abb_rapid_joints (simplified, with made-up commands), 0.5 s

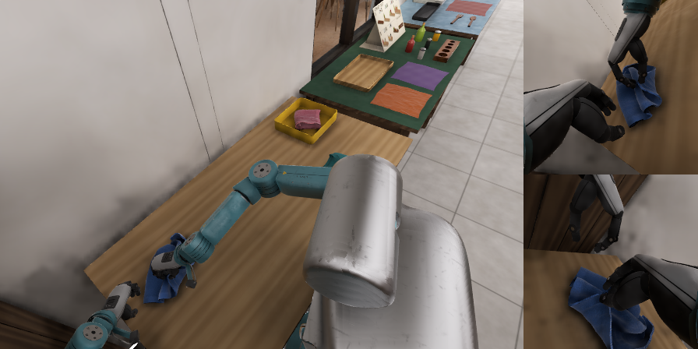R joints 86 7 -97 77 32 -55 77, 615 63 872, 18 12 -98, 95 25 21, 6, tips 16 35 124, 21 59 125, 4 55 126. L joints 90 37 -92 65 119 -42 -47, 646 169 899, 9 -14 -99, -52 84 -17, 33, tips 15 -23 124, 21 -71 125, 4 -71 125. Torso joints 269. Base. Camera 152 233 1719, 29 -60 -75, -93 -36 -7
T_ROB_R: MoveAbsJ [86.4,7.4,-96.7,77.2,32.2,-54.8,77.3], v10, fine, tool0;
T_ROB_R: g_MoveTo 6.3;
T_ROB_R: Set_thumb [15.5,35.2,124.4];
T_ROB_R: Set_index [21.2,58.6,125.2];
T_ROB_R: Set_middle [4.4,54.6,125.7];
T_ROB_L: MoveAbsJ [89.9,36.6,-92.2,64.5,119.5,-42.0,-47.3], v10, fine, tool0;
T_ROB_L: g_MoveTo 33.4;
T_ROB_L: Set_thumb [14.9,-22.6,124.0];
T_ROB_L: Set_index [21.1,-71.2,125.0];
T_ROB_L: Set_middle [4.1,-70.7,125.1];
Set_torso [268.6];
Set_base [0.0,0.0,0.0];

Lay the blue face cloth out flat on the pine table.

T_ROB_R: MoveAbsJ [86.3,7.7,-96.7,78.2,31.8,-55.5,77.8], v10, fine, tool0;
T_ROB_R: g_MoveTo 0.0;
T_ROB_R: Set_thumb [15.5,43.4,124.8];
T_ROB_R: Set_index [21.2,49.8,125.5];
T_ROB_R: Set_middle [4.4,47.3,125.2];
T_ROB_L: g_MoveTo 33.1;
T_ROB_L: Set_thumb [15.0,-22.4,124.0];
T_ROB_L: Set_index [21.1,-71.3,125.0];
T_ROB_L: Set_middle [4.1,-70.8,125.1];
